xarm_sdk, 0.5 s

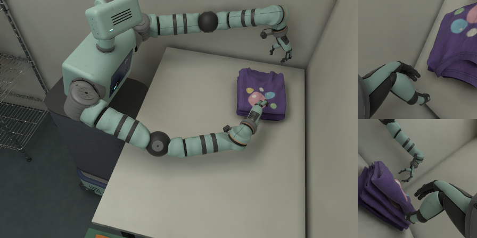R 716 76 78, 34 72 -61, 9 62 78, 46, tips 13 10 105, 18 68 105, 4 69 105. L 718 374 124, -20 15 -97, -95 20 23, 45, tips 12 -10 104, 18 -68 105, 3 -68 105. Base. Camera 676 -770 1018, -22 58 -79, 94 35 0
right.set_servo_cartesian([716.1, 75.7, 78.4, 127.9, 8.1, 161.1])
right.set_gripper_position(480)
right.move_thumb(12.9, 10.4, 104.8)
right.move_index(18.0, 68.1, 105.2)
right.move_middle(3.8, 69.0, 105.2)
left.set_servo_cartesian([718.5, 373.8, 124.4, 166.6, 6.0, -103.2])
left.set_gripper_position(474)
left.move_thumb(12.5, -10.3, 104.1)
left.move_index(18.0, -67.8, 105.3)
left.move_middle(3.3, -67.9, 105.2)
base.move(0.0, 0.0, 0.0)

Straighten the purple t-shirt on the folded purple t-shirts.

right.set_servo_cartesian([711.9, 85.0, 70.9, 128.0, 8.1, 161.1])
right.set_gripper_position(372)
right.move_thumb(13.0, 18.2, 103.7)
right.move_index(18.0, 62.1, 105.2)
right.move_middle(3.6, 64.7, 105.3)
left.set_gripper_position(477)
left.move_thumb(12.6, -10.0, 104.1)
left.move_index(18.0, -68.0, 105.3)
left.move_middle(3.3, -67.6, 105.2)
base.move(-0.1, -0.2, 0.0)
